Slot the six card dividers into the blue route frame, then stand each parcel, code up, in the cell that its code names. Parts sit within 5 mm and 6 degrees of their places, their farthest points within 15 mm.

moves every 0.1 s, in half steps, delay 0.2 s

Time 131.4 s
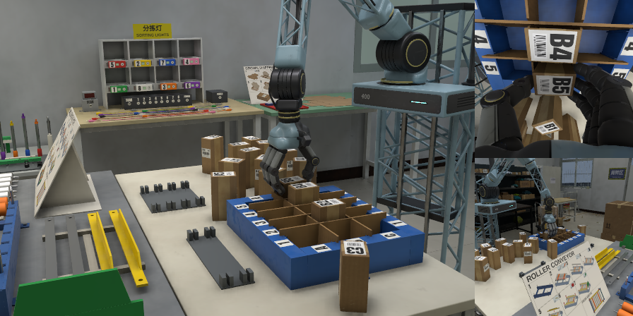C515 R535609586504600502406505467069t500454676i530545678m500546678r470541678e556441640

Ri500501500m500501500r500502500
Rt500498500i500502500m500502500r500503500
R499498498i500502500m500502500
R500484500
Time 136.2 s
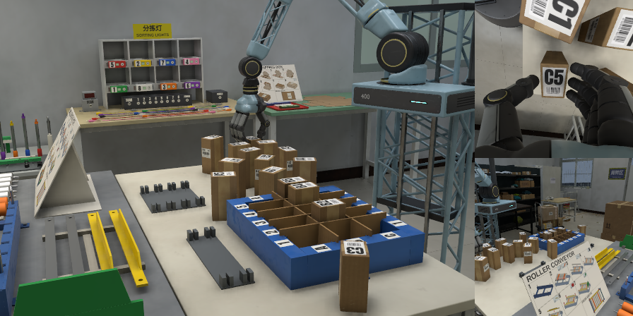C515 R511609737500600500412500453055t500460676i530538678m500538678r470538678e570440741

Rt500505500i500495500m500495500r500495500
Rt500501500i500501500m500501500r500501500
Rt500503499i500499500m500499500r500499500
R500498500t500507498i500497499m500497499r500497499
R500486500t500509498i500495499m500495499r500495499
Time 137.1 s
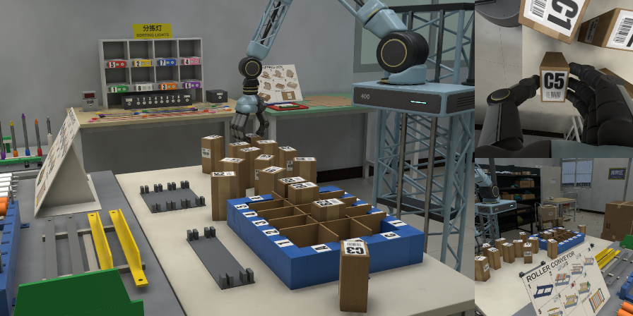C515 R511607737500600500412500453044t500466675i530532678m500532678r470533678e570439740

R500372500500500500500e581436475
R501380497500502500500e574442470
R503398487500504500500e561452465
R510428466499512498500
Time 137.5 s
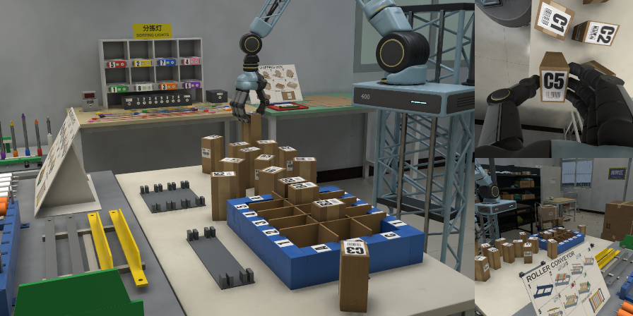C515 R511586737499600500412499453043t500466675i530532678m500532678r470532678e585427737

R519456439499520498500
R528478408500532500500
R537490386500540500500
R543494371499544498500
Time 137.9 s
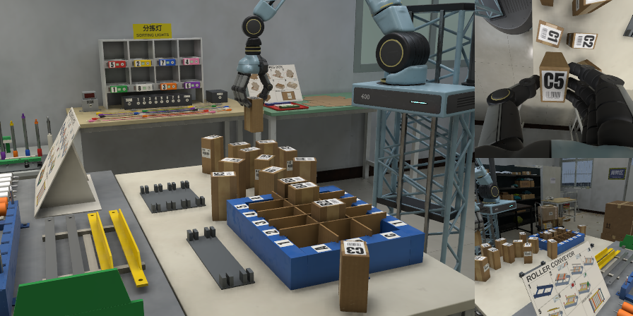C515 R514570728499600501407500462043t500466675i530532678m500532678r470532678e594418727

R544496369499544498500e510474426
R544496369499544498500e512476429
R544496369498546501500e512480429
R543494367498546501500e514482430
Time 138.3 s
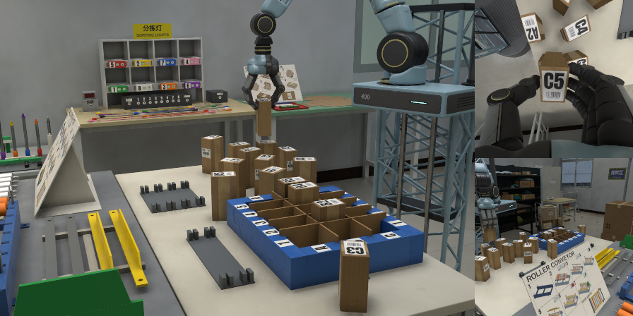C515 R522569705500600501401500489043t500466675i530532678m500532678r470532678e596411711

R543494367497546499500
R541496372499544498500
R539496377499542498500
R538496383497540499500
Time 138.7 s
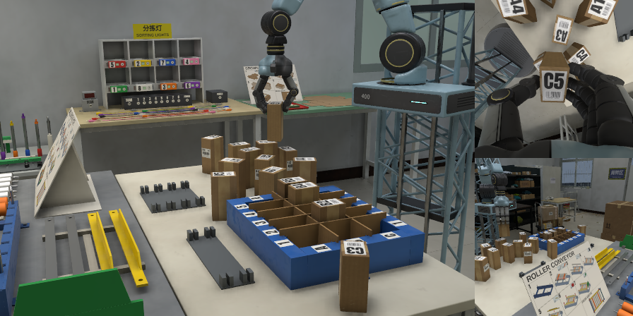C515 R532568675500600501403499526043t500466675i530532678m500532678r470532678e599407696

R537496386498540501500
R537496386498540501500
R538498383497540499500e498502461
R537498386497540499500e493504463
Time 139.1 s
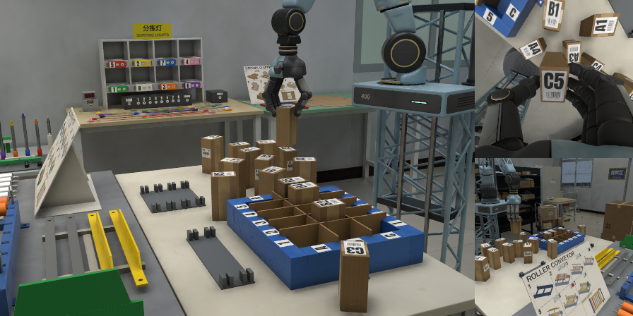C515 R539568654500600501413499549043t500466675i530532678m500532678r470532678e601406684

R537498386499538498500e490504458
R536498384500538500500e490506453
R536498384498540501500
R536500388498540501500
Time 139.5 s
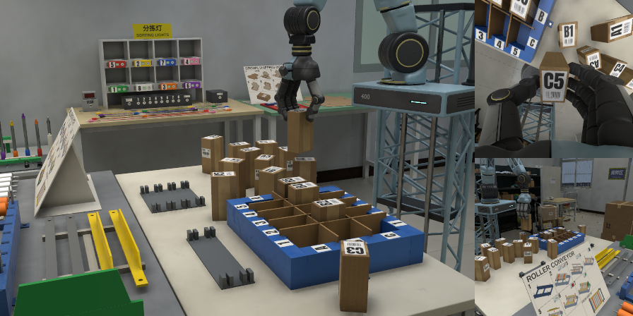C515 R548567627500600501433499574043t500466675i530532678m500532678r470532678e600406675

R534502398497536499500
R529504410497530499500
R522506428498524501500
R518510446500518500500
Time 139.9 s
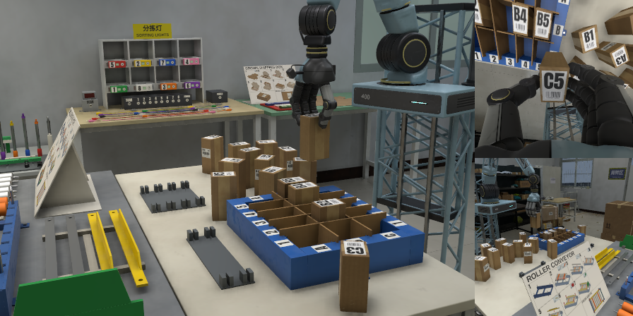C515 R555568604500600501455499589043t500466675i530532678m500532678r470532678e598408664

R511518468500512500500
R504526485497506499500
R501526497
R500522500
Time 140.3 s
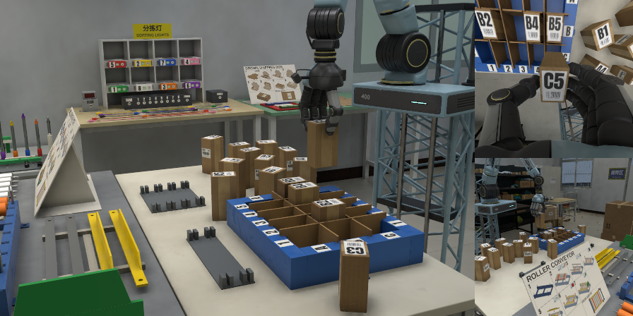C515 R558570594500600501465499594043t500466675i530532678m500532678r470532678e596411656

R501514502
Re491502500
hold
hold
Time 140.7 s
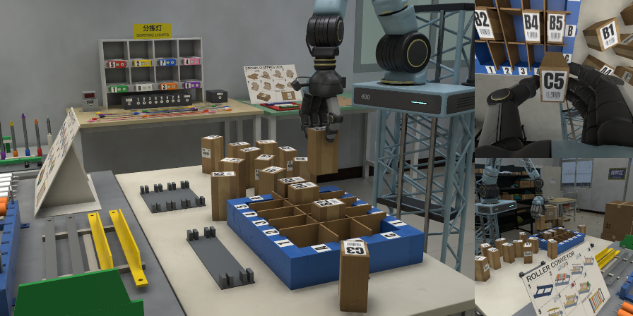C515 R558575594501600500466500594043t500466675i530532678m500532678r470532678e592413654

R500512500501500502500
R500528500500500504500
R500554500500500504500
R500576500
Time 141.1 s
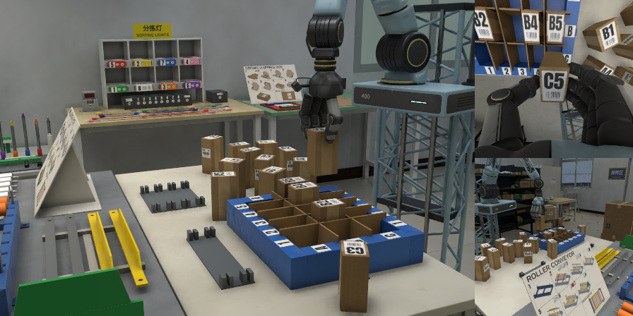C515 R558577594500600500466500594043t500466675i530532678m500532678r470532678e591413653

R500588500501500502500e452546439
R500590500
R501582502
R501572502
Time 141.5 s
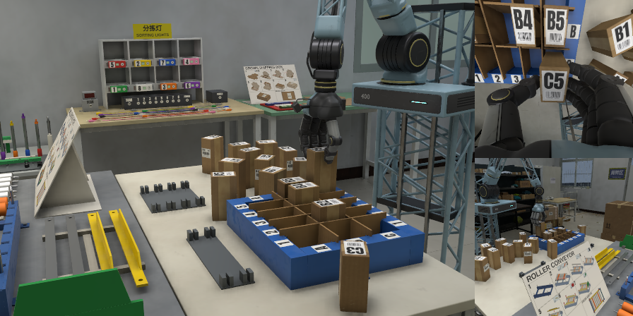C515 R558593594498600500466499594043t500466675i530532678m500532678r470532678e584419643

R500554500
R500538500
R501526502
R501518502
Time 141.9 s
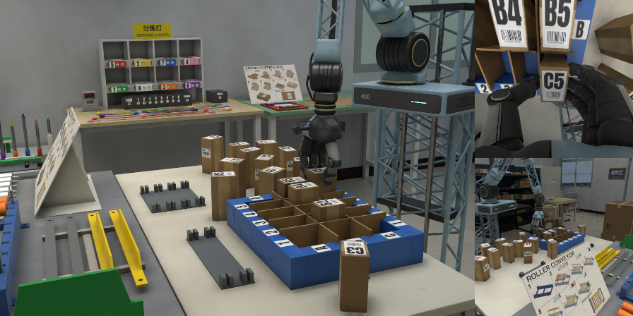C515 R558607594498600500466499594043t500466675i530532678m500532678r470532678e577428631

R500510500
hold
hold
hold
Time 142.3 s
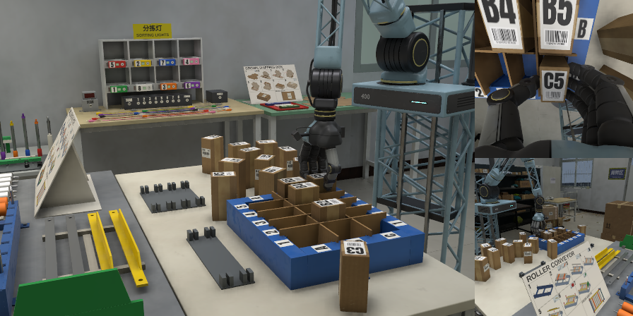C515 R558610594498600500466499594043t500466675i530532678m500532678r470532678e576431627

Rt500507498i500496499m500496499r500496499
R500498500t500502500i500499500m500499500r500499500
Rt500499500i500501500m500501500r500501500
hold
Rt500499500i500501500m500501500r500501500
Ri500501500m500501500r500501500
Rt500497500i500503500m500503500r500503500
